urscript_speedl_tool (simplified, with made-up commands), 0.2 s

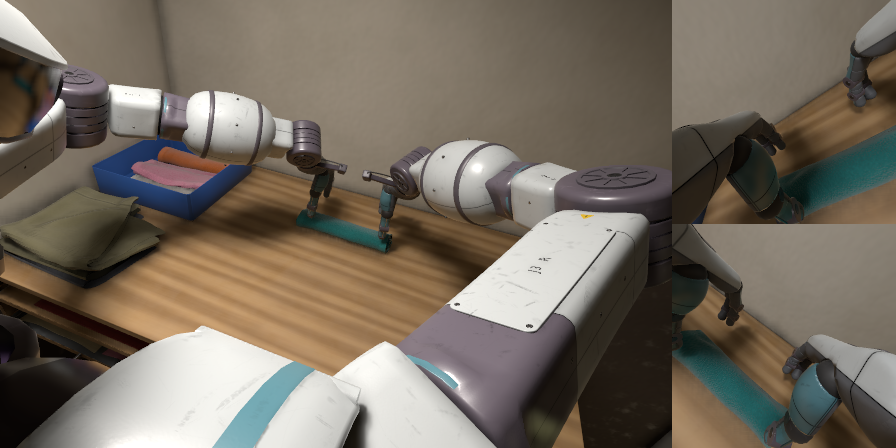R 182 607 874, -8 100 2, 16 -1 99, 88, tips 21 4 153, 29 113 155, 6 113 154. L 2 606 947, -5 100 3, -28 2 -96, 89, tips 21 -3 153, 29 -113 155, 6 -112 154. Base. Camera 683, 5 58 81, 100 -9 0

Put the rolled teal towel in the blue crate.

right: speedl(in_tool([-0.002, -0.029, -0.004, -0.14, 0.01, -0.08]), a=5)
right: rq_move(65)
right: set_thumb([0.000, 0.000, 0.000])
right: set_index([0.000, 0.000, 0.000])
right: set_middle([0.000, 0.000, 0.000])
left: speedl(in_tool([-0.004, 0.024, -0.009, 0.11, -0.08, -0.08]), a=5)
left: rq_move(65)
left: set_thumb([0.000, 0.000, 0.000])
left: set_index([0.000, 0.000, 0.000])
left: set_middle([0.000, 0.000, 0.000])
set_base([0.000, 0.000, 0.00])
